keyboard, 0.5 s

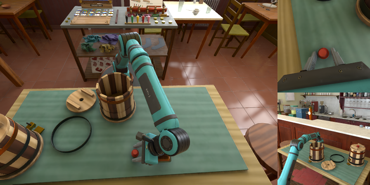R 4 631 171, -59 81 4, 6 0 100, 47. Base. Camera 661, 2 76 64, 100 -3 0

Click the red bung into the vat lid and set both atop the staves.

> a1 r5 x47
